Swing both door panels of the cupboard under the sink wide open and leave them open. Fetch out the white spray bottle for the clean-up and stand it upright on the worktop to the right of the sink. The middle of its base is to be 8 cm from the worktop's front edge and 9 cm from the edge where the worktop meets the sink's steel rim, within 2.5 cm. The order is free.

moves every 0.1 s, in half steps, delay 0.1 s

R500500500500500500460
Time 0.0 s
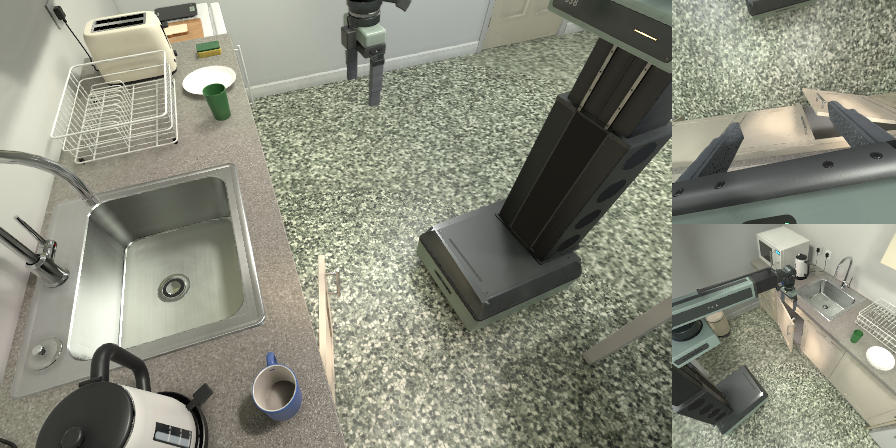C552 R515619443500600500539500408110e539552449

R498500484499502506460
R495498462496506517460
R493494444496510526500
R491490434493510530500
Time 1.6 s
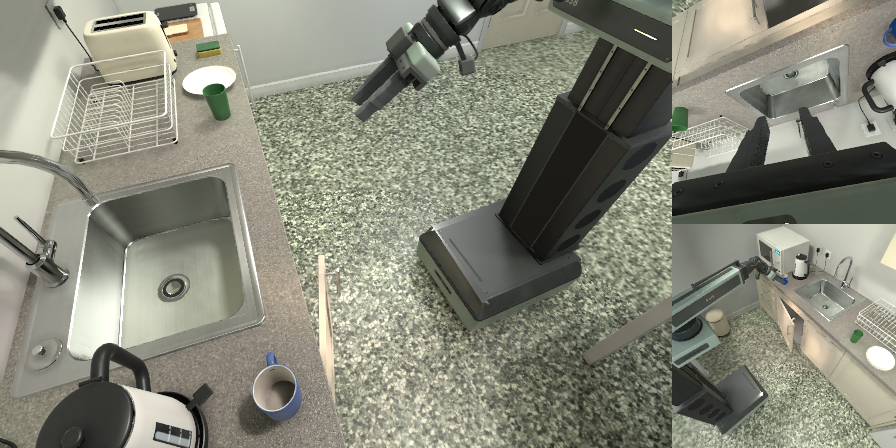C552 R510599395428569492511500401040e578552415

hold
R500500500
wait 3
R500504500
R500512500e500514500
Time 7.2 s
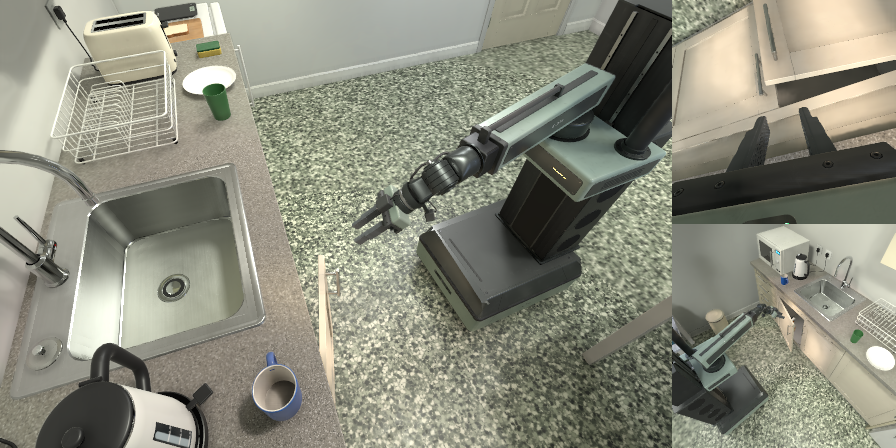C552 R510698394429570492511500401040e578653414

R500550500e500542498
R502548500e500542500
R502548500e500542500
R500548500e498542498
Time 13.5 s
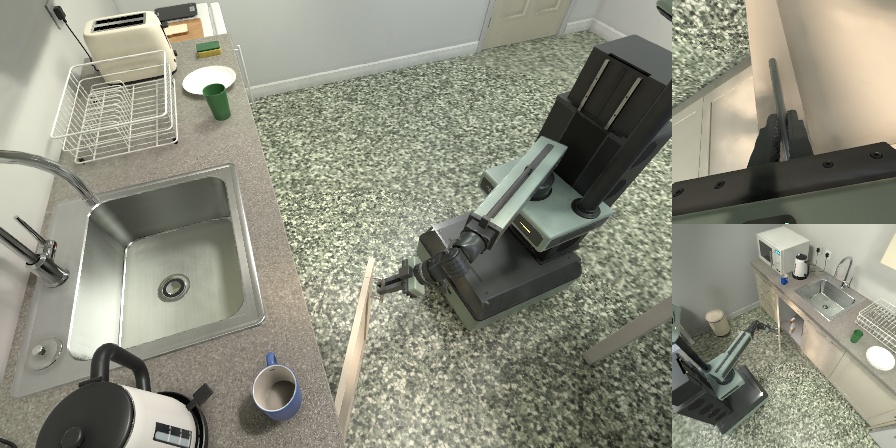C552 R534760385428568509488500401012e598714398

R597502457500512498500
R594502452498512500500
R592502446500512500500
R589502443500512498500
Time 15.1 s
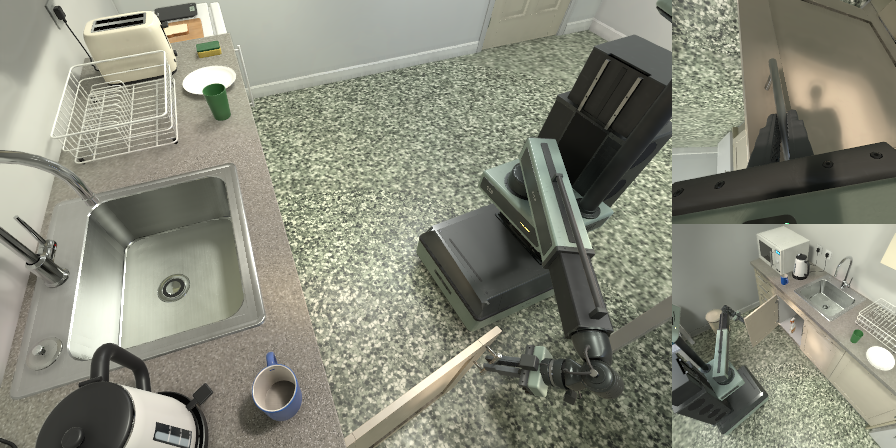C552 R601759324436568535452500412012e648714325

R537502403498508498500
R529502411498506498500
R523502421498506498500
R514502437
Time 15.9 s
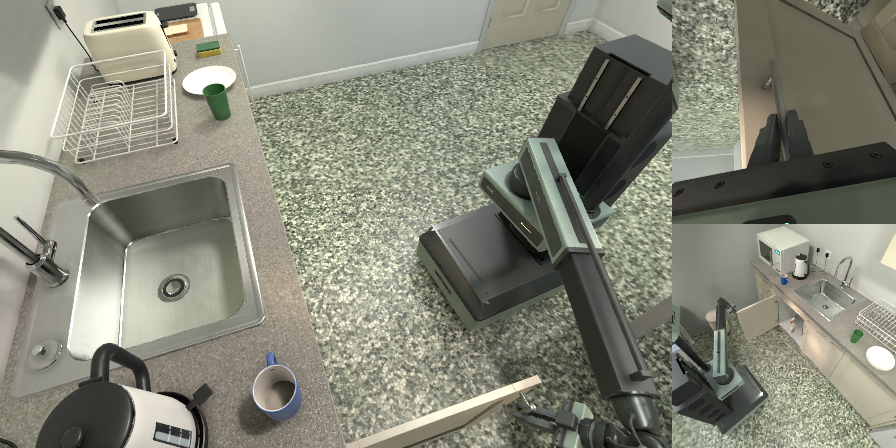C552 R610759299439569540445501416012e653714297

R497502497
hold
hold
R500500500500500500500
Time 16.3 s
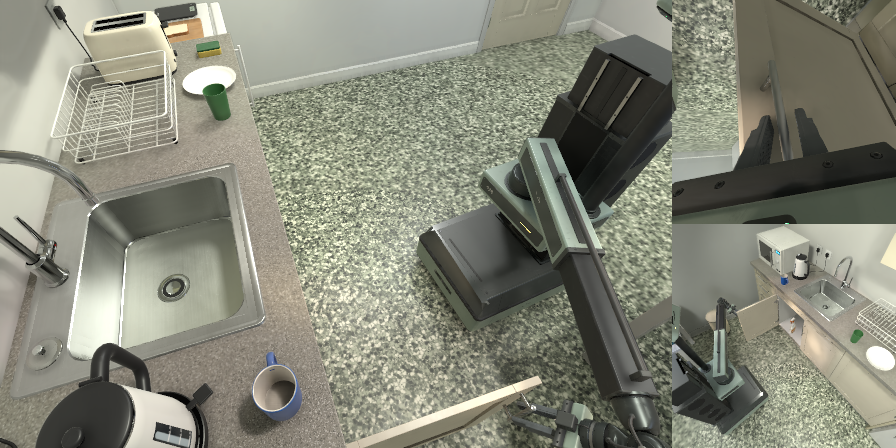C552 R610760299439569540445500416030e653714297

hold
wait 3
R523498484
R547498473
R564502483500496500500
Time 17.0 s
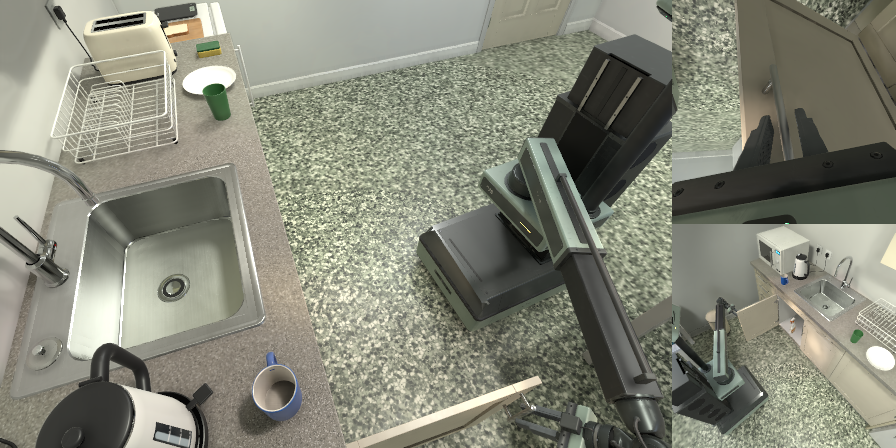C552 R615760296439569540446500416030e658714294

R570504511500492498500
R563506549501488496500
R545508582501486494512
R524508595501484494500
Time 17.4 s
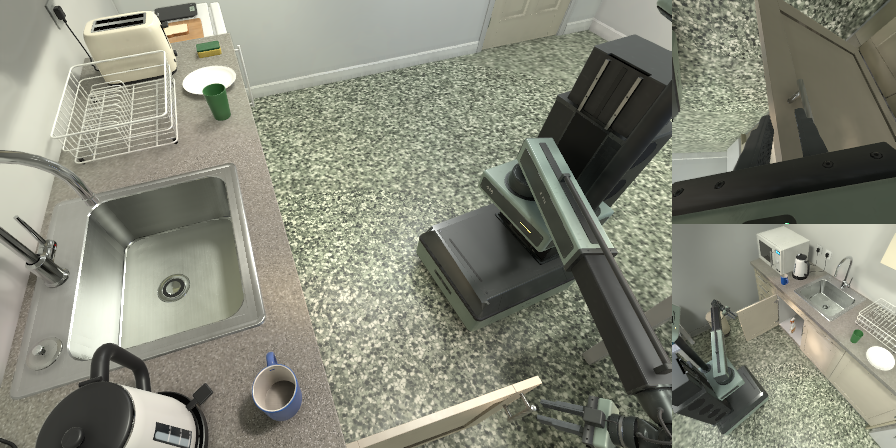C552 R628761305438570534453501412030e670714307

R503508596501482496500
R481508595501482496500
R464506592501484494500
R446504586501484496500
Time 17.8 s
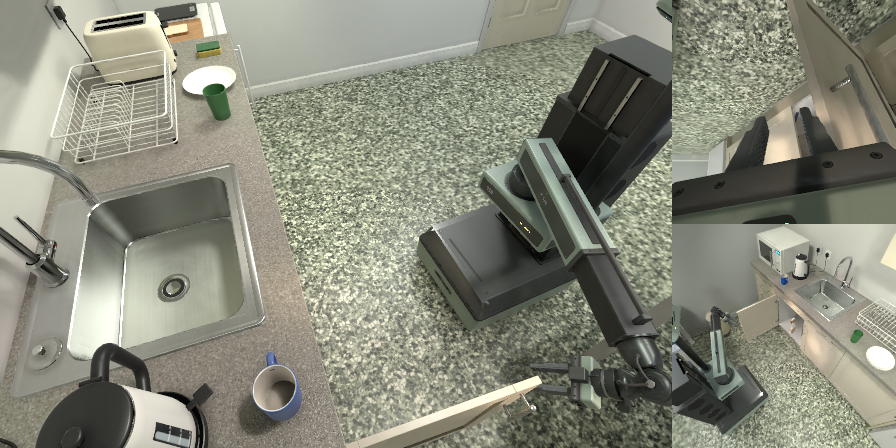C552 R625763326436573526466503406042e668714334

R432504579500484498500
R421504569500484498500
R414502565502484498500
R411502559502486498500
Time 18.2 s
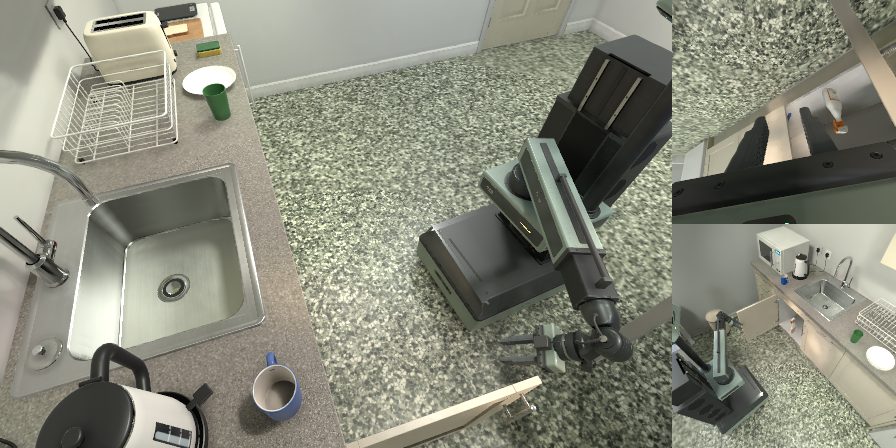C552 R608764342435574517478504402042e654714355

R408502554500486498500
R405502550500486498500
R404500549502486500500
R404500547502486500500
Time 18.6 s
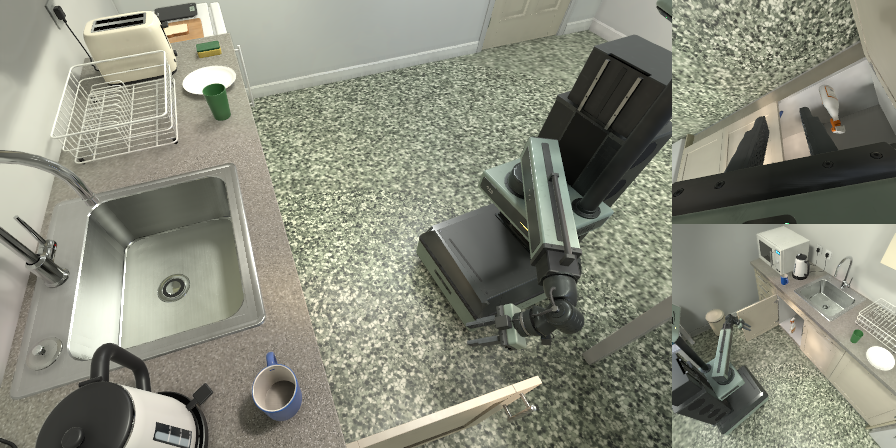C552 R587764354435575511489504401042e637714370

R402500545500488500500
R402498545500488500500
R401498543500486500500
R402498545500486500500
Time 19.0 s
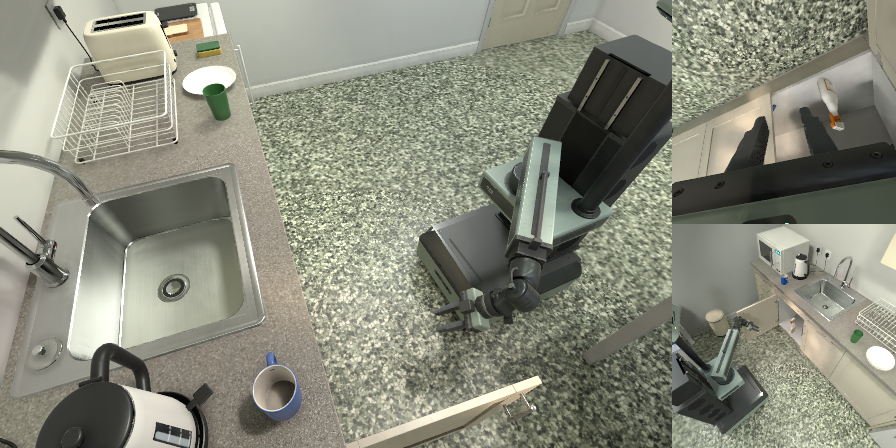C552 R566765364435576504499505400042e620714383

R402496545500486502500
R402496547498486502500
R402496547498486502500
R402496549498486502500
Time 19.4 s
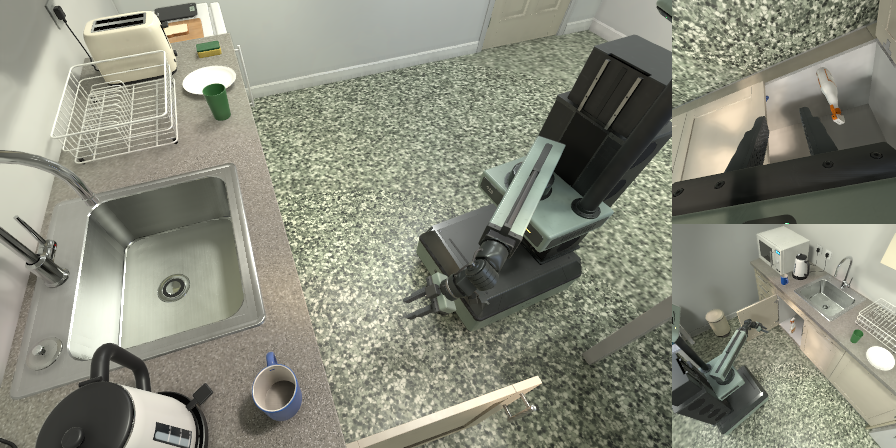C552 R544765374435576497510504401042e603714396

R404496549498486502500
R405494552498486502500
R406494554498486502500
R406492554499486504500
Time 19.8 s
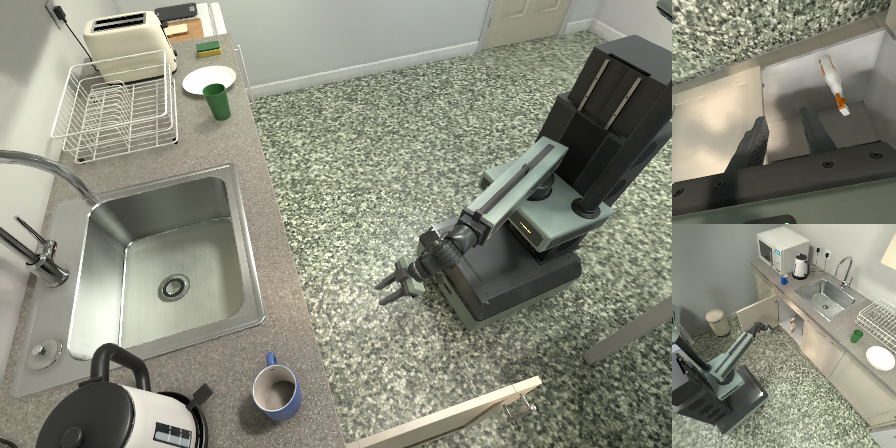C552 R523764386435575488521503402042e586714410

R406492554497486505500
R408492554497486505500
R408492556497486505500
R408490556497486505500
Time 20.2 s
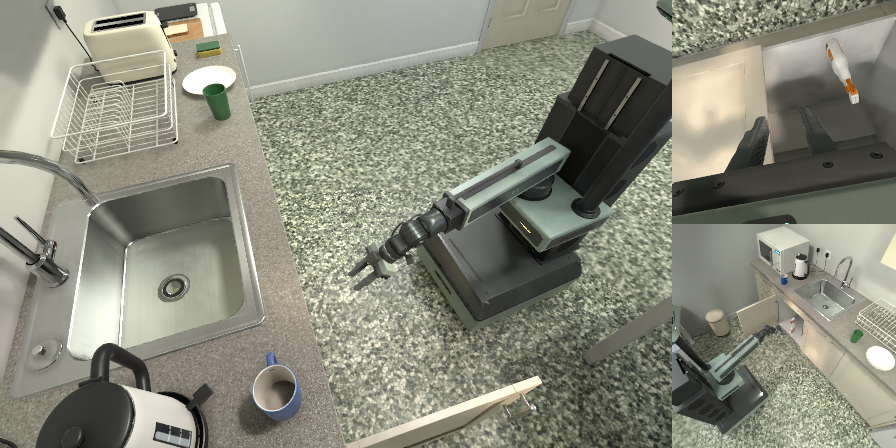C552 R503763398435573479532501405042e568714424

R406490554497486505500
R405490550497486505500
R404490547497488505500
R401490535497490505500
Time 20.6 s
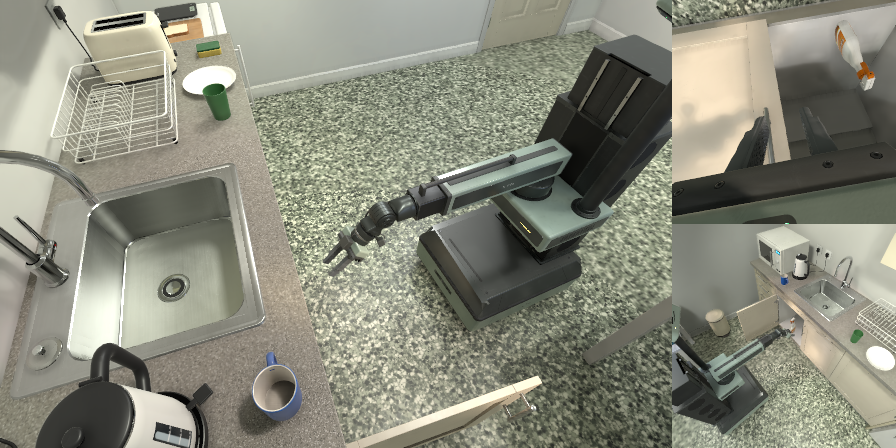C552 R482761409435570470542500409042e549714437

R402492518499492504500
R412494493
R426496474500498502500
R444498470
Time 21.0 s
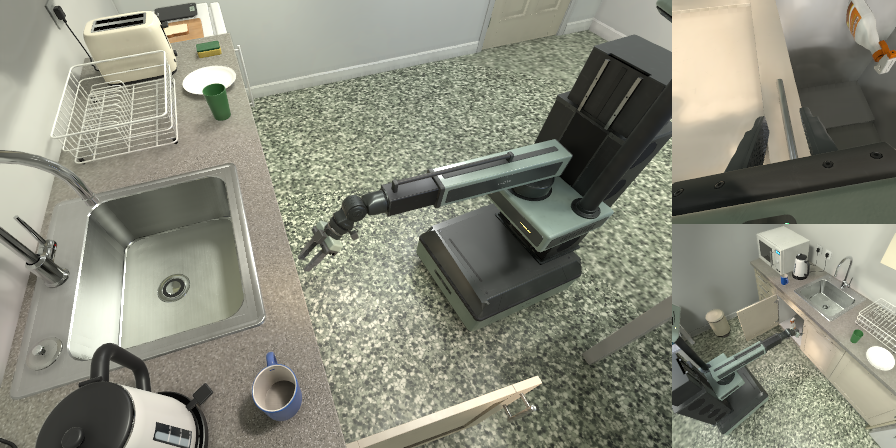C552 R462760409435569467546500411042e529714438

R460498478
R478498486
R490498494
hold
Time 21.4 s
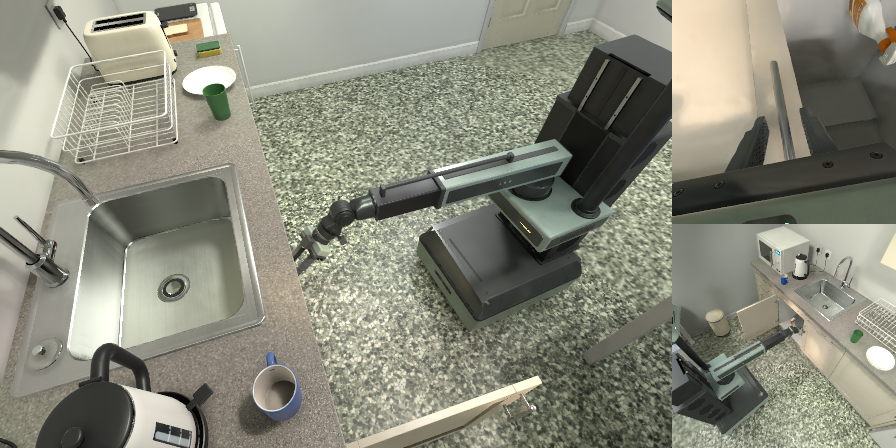C552 R456760405435569467546500411042e523714435

R498498500500500500460
R500498500500500500460
R500498500500500500460
R500500500500500500465
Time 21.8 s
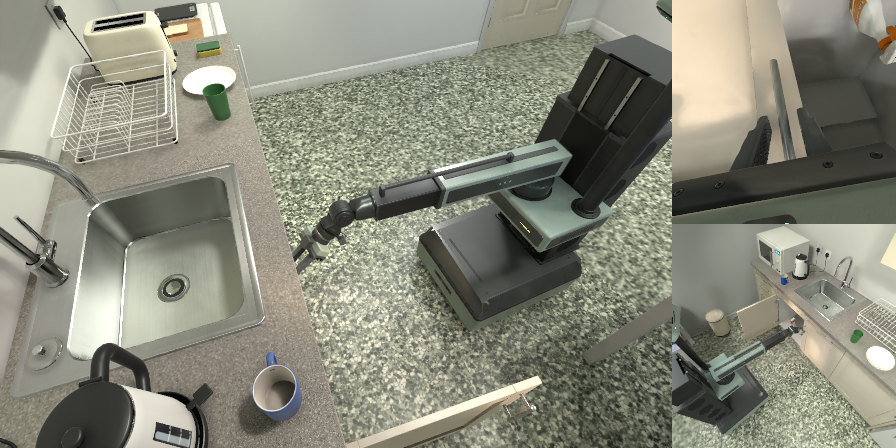C552 R456760405435568467546500411011e523714435

R500500500
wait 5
R513500505500496500500
R527500512500492500500
R545500518500488500500
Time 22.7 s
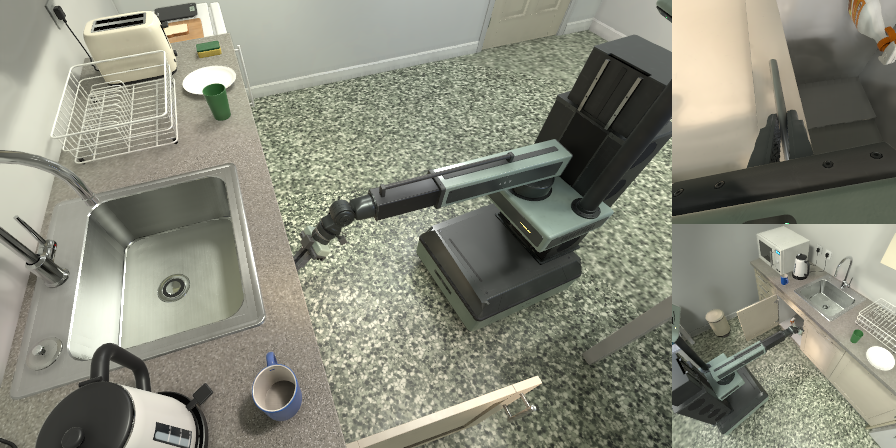C552 R458760406436568465548500412012e525714437

R560500527500484500500
R576500538500478498500
R587500548502474498500
R593500557502472498500
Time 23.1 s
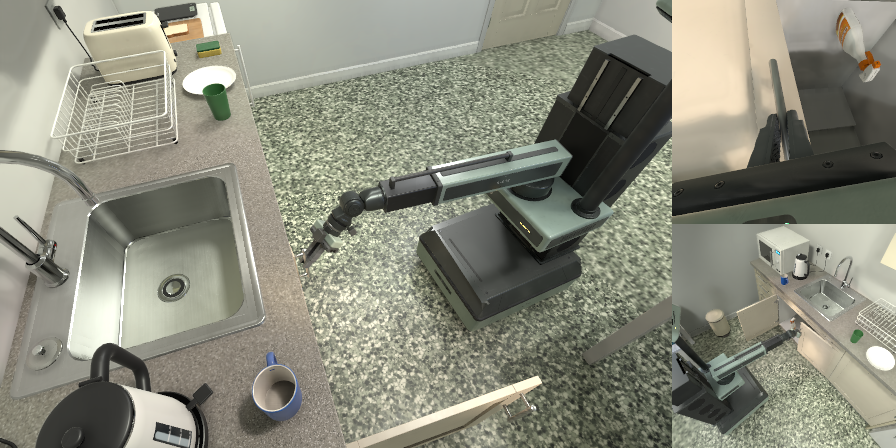C552 R471760412441568456560500420012e537714450

R594502563502472500500
R591502567500472500500
R586502571500472500500
R582502573502474500500
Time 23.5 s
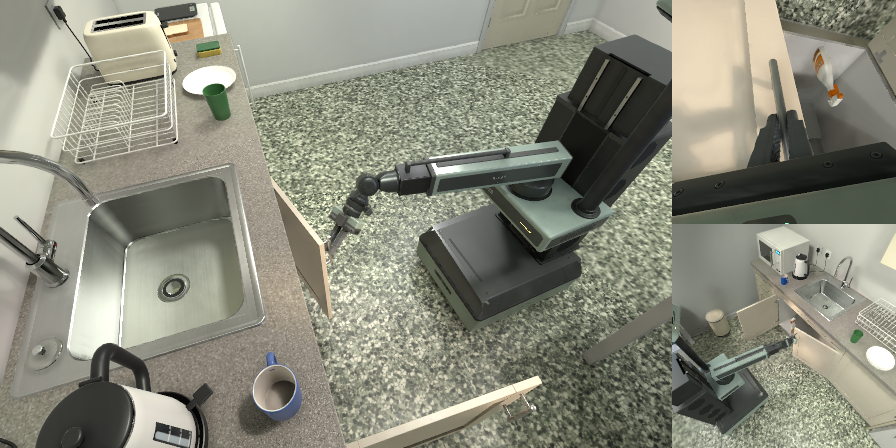C552 R492759426453568444576500436012e549714469

R579502578502476500500
R575502583502476500500
R571502584502476500500
R566502590502478500500
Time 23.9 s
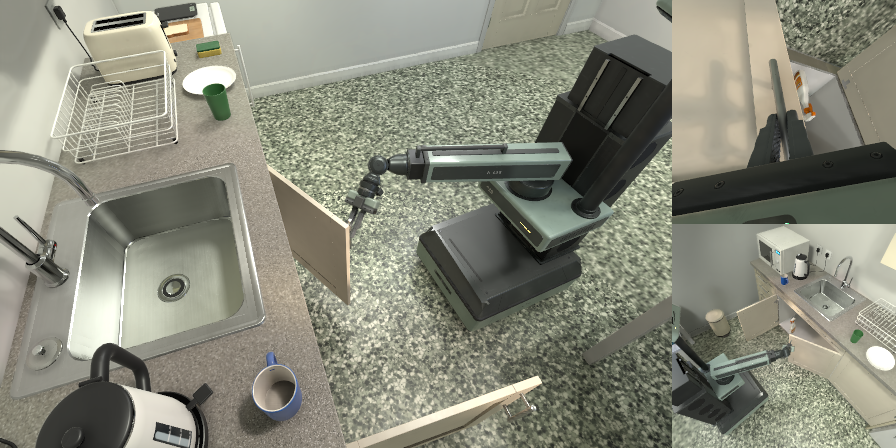C552 R509759444465568436588500452012e558714488

R562502592502480500500
R556502594502482500500
R551504597502486500500
R546504600502488500500
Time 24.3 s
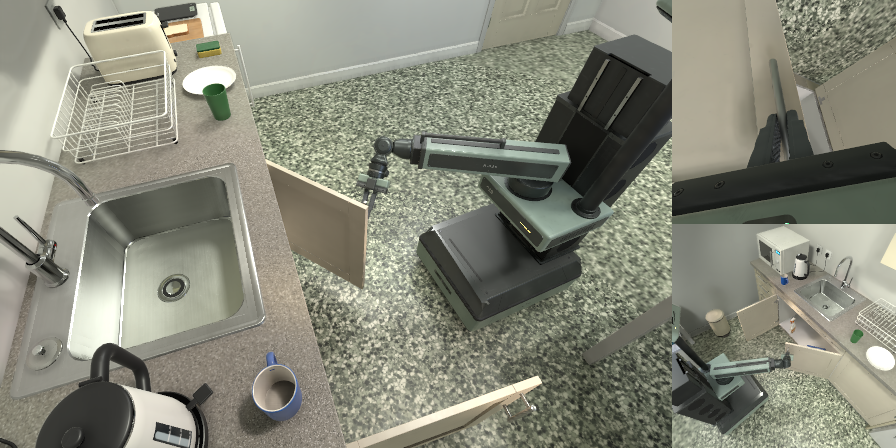C552 R522759464475568431594500466012e563714507

R542504601502490500500
R536504603502494500500
R530502606502496500500
R525502607502496500500
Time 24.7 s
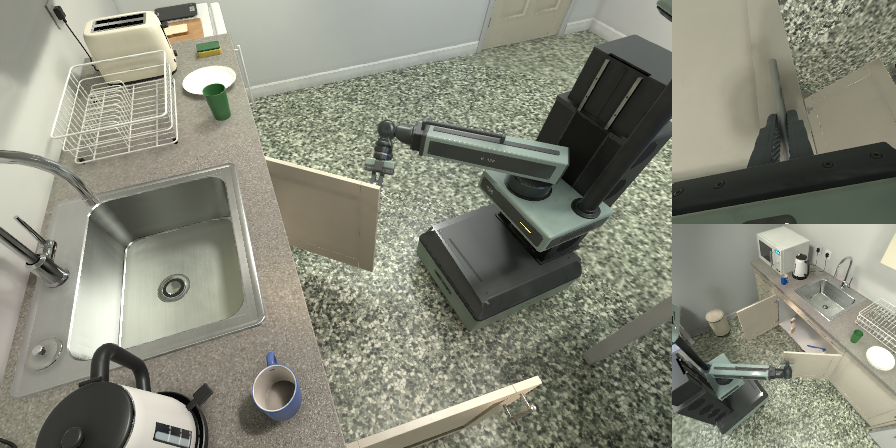C552 R530759487480568429596500473012e567714527

R521502608
R515502609502500500500
R509502611502500500500
R505502610
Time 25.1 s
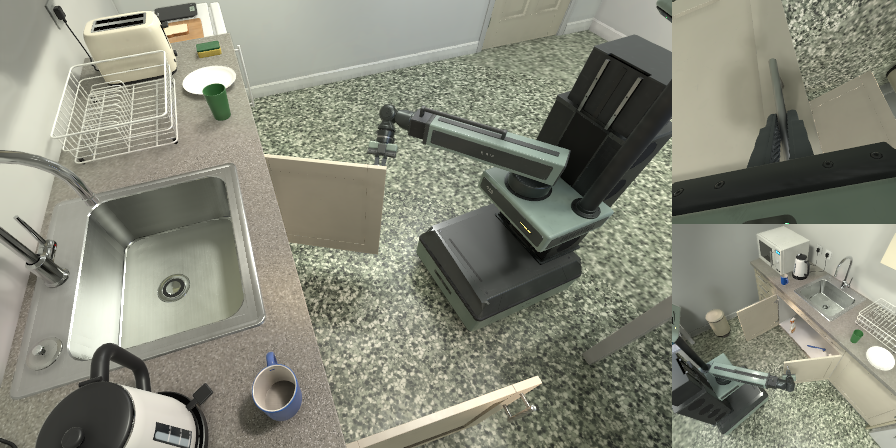C552 R534759511481568429597500474012e567714547

R499502611
R492502610502502500500
R488502609502504500500
R482502609502506500500
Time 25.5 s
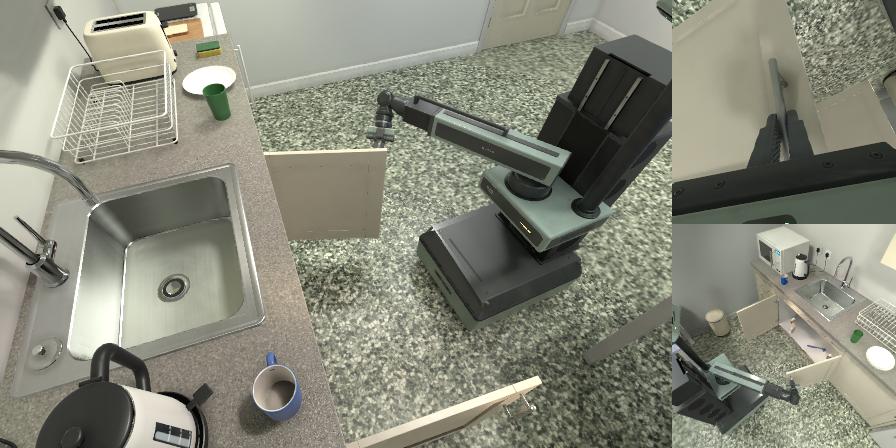C552 R533759535481568429597500474012e564714569

R477502608502506500500
R475502598
R476502583502504500500
R480502564502504500500
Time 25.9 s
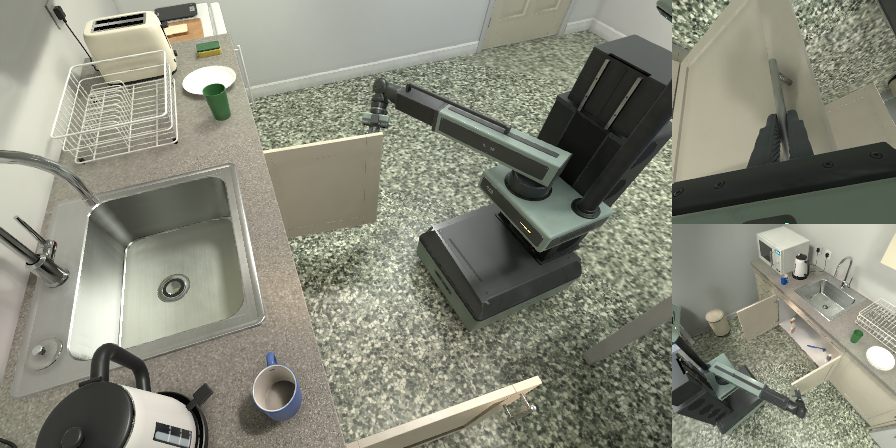C552 R527759557479568430596500472012e558714588

R486502546
R492502528
R497502515502502500518
hold
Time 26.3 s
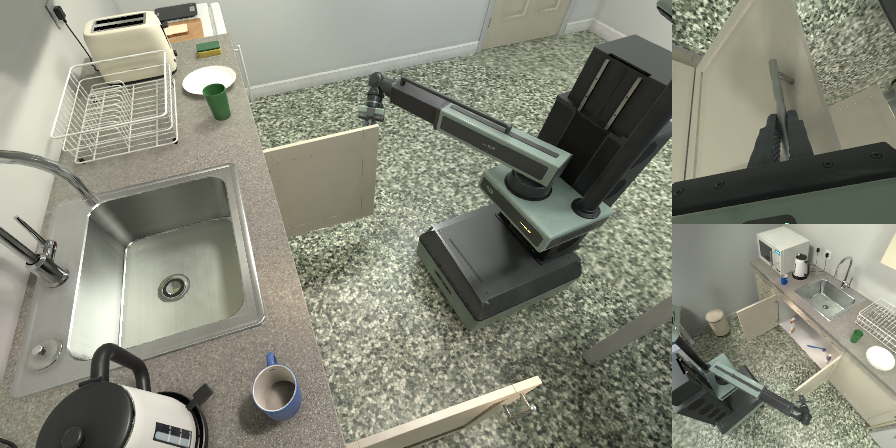C552 R524759565479568430596500471012e556714594

hold
hold
hold
hold
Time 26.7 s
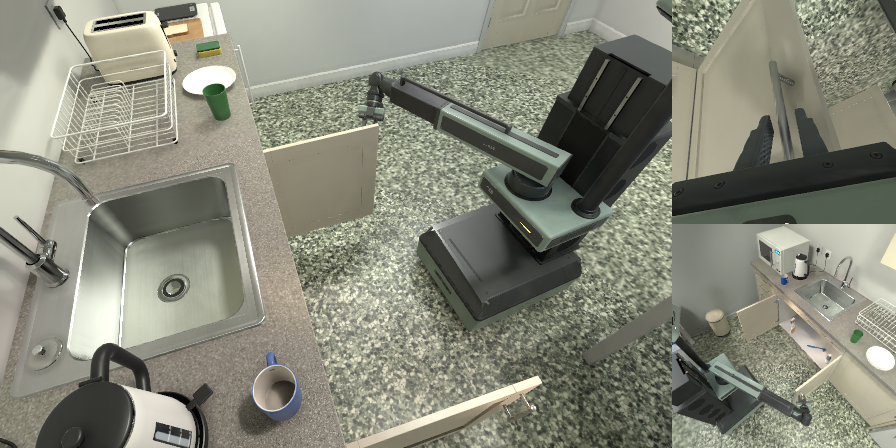C552 R525760565478568430596500470030e556714594

hold
hold
R508500537
R526500570
R557500553500502498500
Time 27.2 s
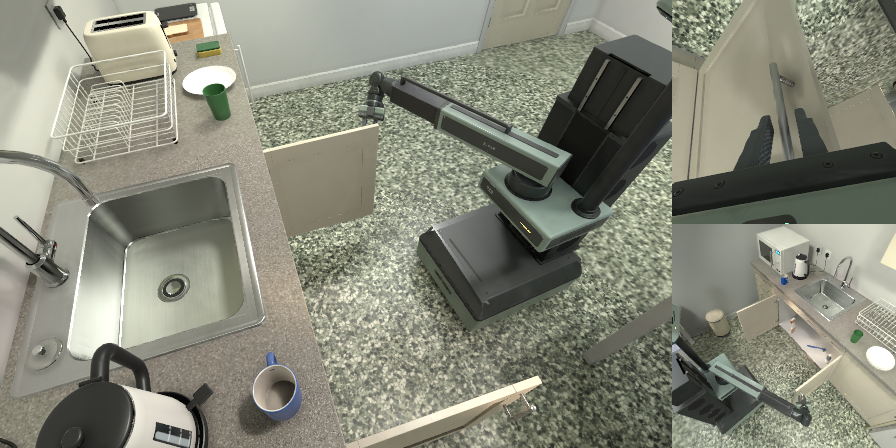C552 R526760571478569431595500470030e558714601

R584500509499504496500
R592500471499506496500
R586500445499506496500
R573500426499506494500
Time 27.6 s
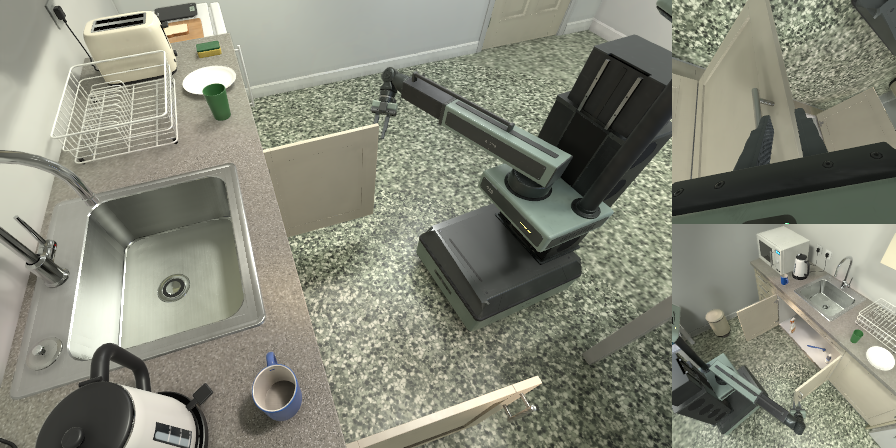C552 R544760571477568431594498466030e576714595

R562500414499504494526
R548500405499504496500
R533500400499504496500
R515498396497504495500
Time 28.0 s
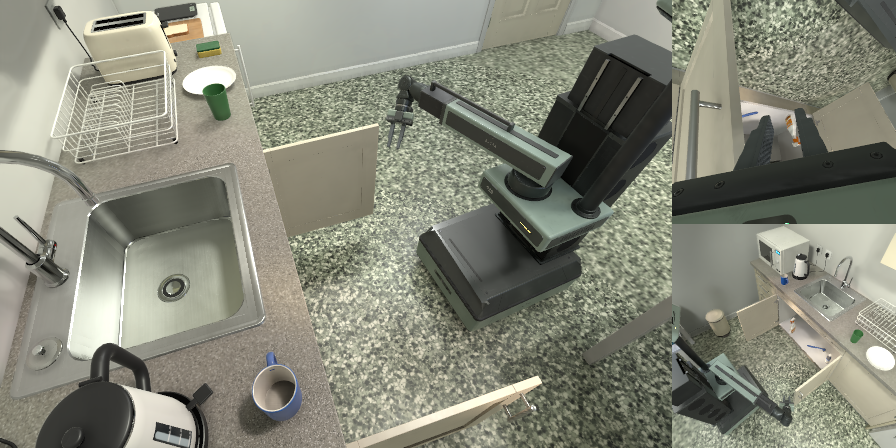C552 R556760551476569432593495462030e589714575

R500498393497504495500
R484498395497502495500
R470496398497502495500
R455496404497504497500
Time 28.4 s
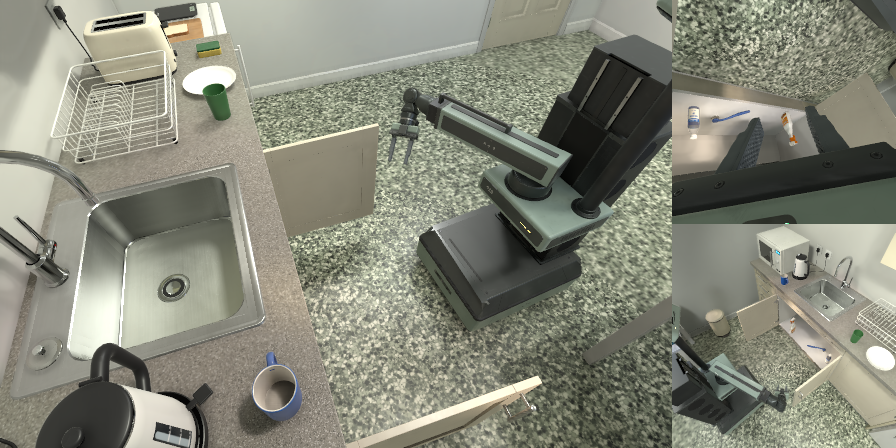C552 R555760528477569431591490460056e587714554

R446496408497504497500
R441496411497502497500
R438496409497504497500
R438496409497506497500
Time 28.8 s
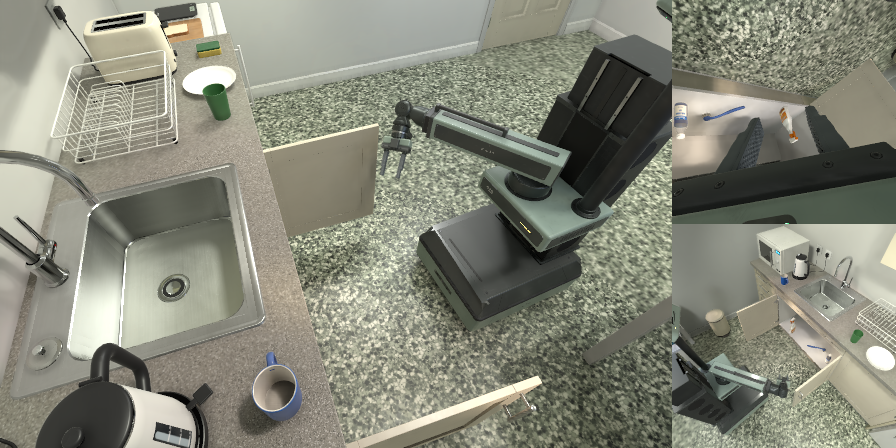C552 R544760507478568430590487458056e578714538

R440496409498506498500
R440498409498506500500
R442498409500506500500
R446496406498508500500
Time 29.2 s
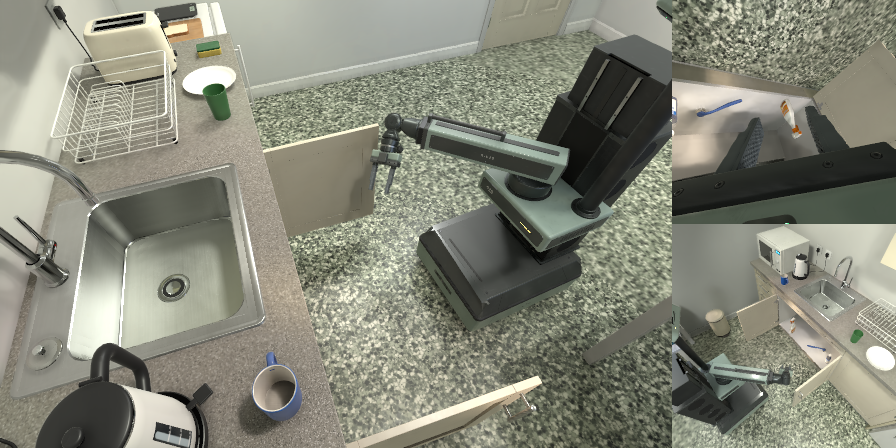C552 R531760487476568431588485455056e569714521

R447496403498510502500
R449496403500510502500
R453496410500510502500
R469498446498506502500
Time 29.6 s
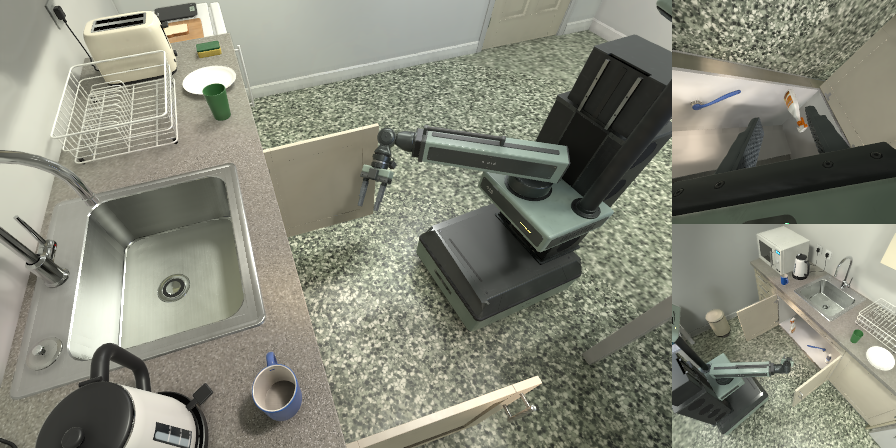C552 R521759466472569433585485449056e563713503

R488498482
hold
hold
hold
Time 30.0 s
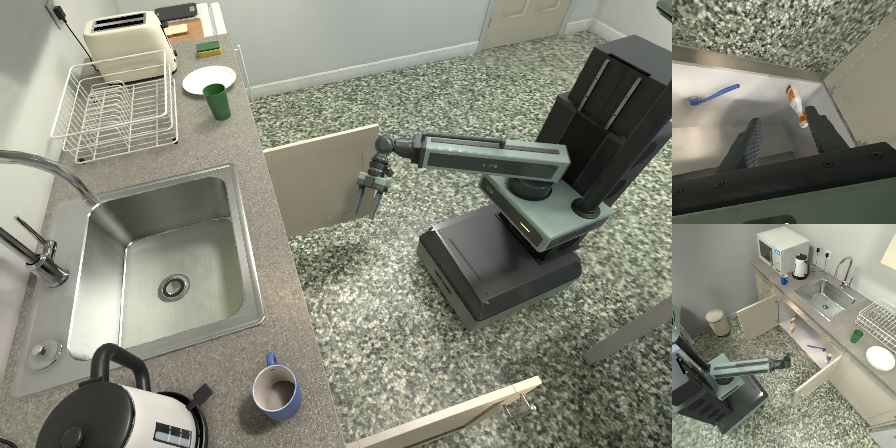C552 R518759461470568433584485448056e562714501

hold
R480500457500504502500
R460500415502508502500
R457500401502510502500
R457496401501512504500
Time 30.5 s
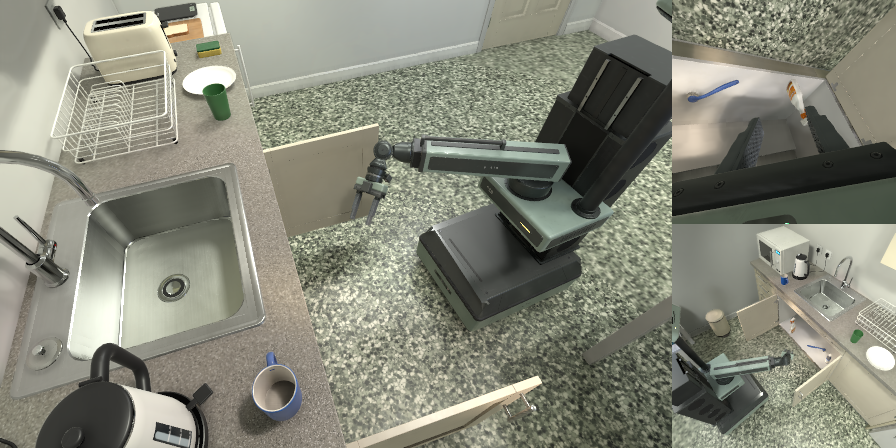C552 R513760449467568435582486444056e559714488

R459496401501512504500
R459496401501510504500
R461494400501510504500
R462494398499512504500
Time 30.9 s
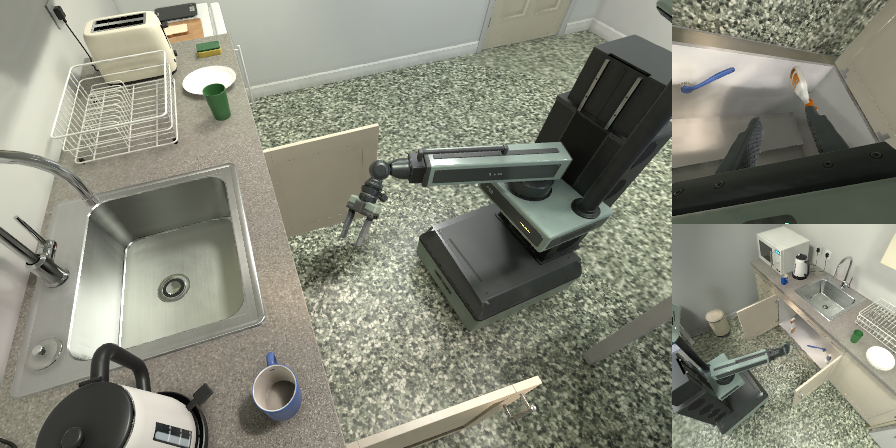C552 R504759428460568438578489438056e554714468

R462494398499512504500
R462496398501512504500
R464494397501512506500
R464492397499512506500
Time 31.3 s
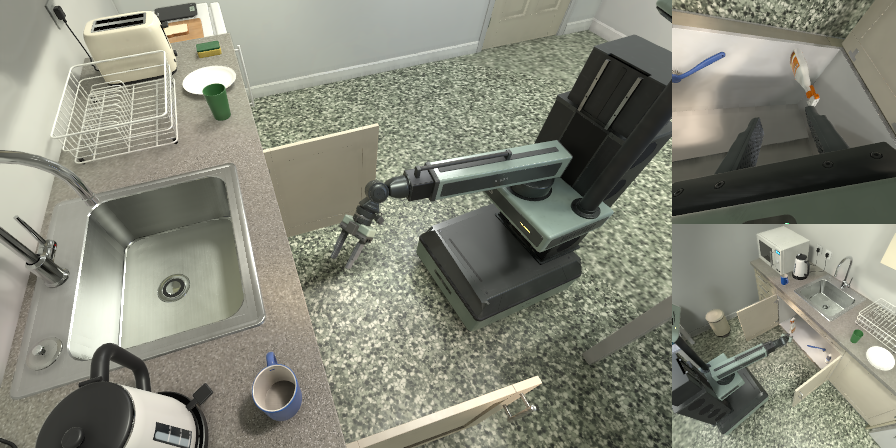C552 R496759405453567443572491431056e551714447

R467492399499510506500
R467492399499510506500
R466492397499512506500
R466492397499512506500
